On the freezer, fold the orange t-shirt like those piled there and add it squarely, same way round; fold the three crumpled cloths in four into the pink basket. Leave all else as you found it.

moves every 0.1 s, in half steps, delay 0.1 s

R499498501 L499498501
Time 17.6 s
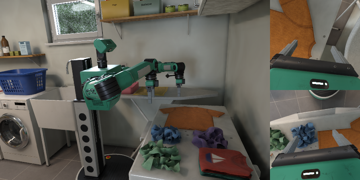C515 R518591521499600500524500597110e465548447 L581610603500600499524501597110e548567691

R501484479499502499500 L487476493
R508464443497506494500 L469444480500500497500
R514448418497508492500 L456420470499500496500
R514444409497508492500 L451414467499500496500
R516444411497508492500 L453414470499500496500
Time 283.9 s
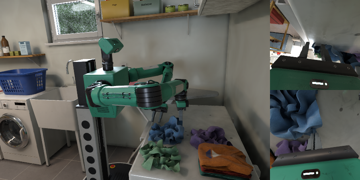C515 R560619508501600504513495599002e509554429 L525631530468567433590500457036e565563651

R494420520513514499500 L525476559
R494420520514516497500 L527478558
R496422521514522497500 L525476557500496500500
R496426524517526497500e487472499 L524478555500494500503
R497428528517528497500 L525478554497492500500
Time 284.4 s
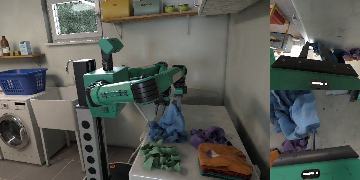C515 R559598513505599516529483594002e505548428 L533625546469567432591500458036e556565671

R497426528518530496500 L527478552497492500500e455504565
R497426528518530496500 L525478554499492501500e453502561
R497428528518528496500 L525478554499492501500e452502557
R499428527517528497500 L525478554499492501500
R499426527517530497500 L525478554499492501500
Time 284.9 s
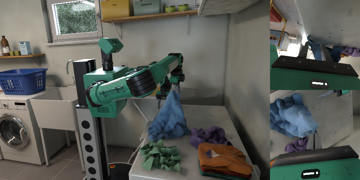C515 R559579521514595529551468580002e502540427 L540619560474565429594500465039e543566689

R501424530518526499500 L527478555
R504422533520522500500 L527476558
R506422534518520501500e501470518 L525476559
R506422534518522501500e500468520 L524476561
R504420535520522503500e501470518 L523474559
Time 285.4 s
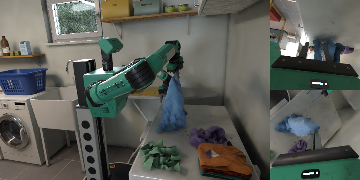C515 R560560529522589539567457561002e501533430 L547614575475564428595500468039e529568701

R506420534521520501500e503472520 L524474558
R507422533520520500500 L525476559
R504428530518520501500 L524478555500500500500
R501452518513514501500 L514484534
R500482506 L503492511
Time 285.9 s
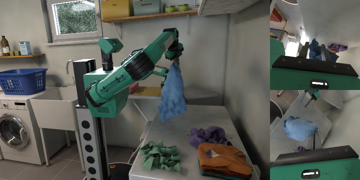C515 R562540538529582549577450539002e501525435 L554607591475564427595500468039e518568709

L499498499500500500500
hold
R496498499
hold
hold
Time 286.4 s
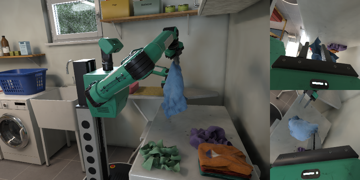C515 R562540538529582550577450538002e501524436 L554607591475564427595500468039e517569709

R494498497
hold
hold
hold
hold
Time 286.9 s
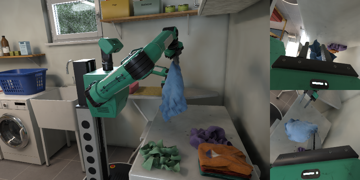C515 R562540538529582549577450538002e501524436 L554607591475564427595500468039e517569709

hold
hold
hold
hold
hold
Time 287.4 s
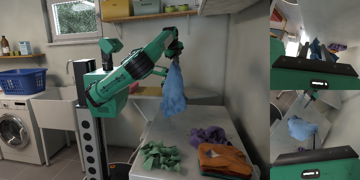C515 R562540538529582549577450538002e501524436 L554607591475564427595500468039e517569709

hold
hold
hold
hold
hold
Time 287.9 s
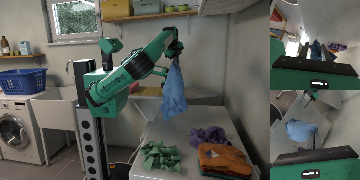C515 R562540538529582549577450538002e501524436 L554607591475564427595500468039e517569709

hold
hold
hold
hold
hold
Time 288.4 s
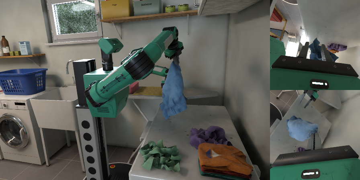C515 R562540538529582549577450538002e501524436 L554607591475564427595500468039e517569709

hold
hold
hold
hold
hold
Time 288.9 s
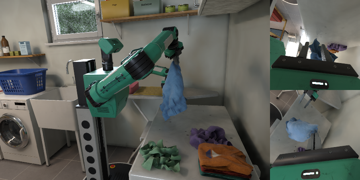C515 R562540538529582549577450538002e501524436 L554607591475564427595500468039e517569709

hold
hold
hold
hold
hold
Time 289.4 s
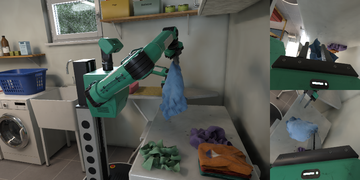C515 R562540538529582549577450538002e501524436 L554607591475564427595500468039e517569709

hold
hold
hold
hold
hold
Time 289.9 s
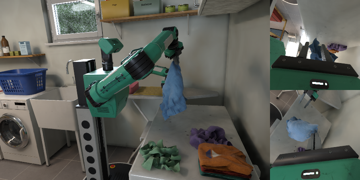C515 R562540538529582549577450538002e501524436 L554607591475564427595500468039e517569709

hold
hold
hold
hold
hold
